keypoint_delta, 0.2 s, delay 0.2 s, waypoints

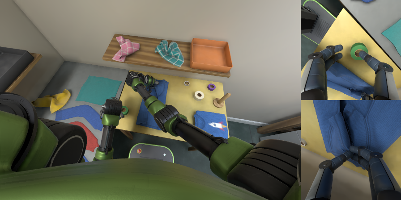R 30 757 513, 34 90 27, -92 38 -9, 0, tips 0 -3 141, 12 6 144, -12 6 145. L -205 715 273, 0 100 -1, -45 1 89, 39, tips 0 29 145, 12 -28 147, -12 -28 147. Base. Camera 801, 0 89 46, 100 0 0

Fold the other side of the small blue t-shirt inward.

R490504506500502492500502491t500513493i500488494m500487494 L501500500498501504502500496t500500500i500499500m500500500 B500501500
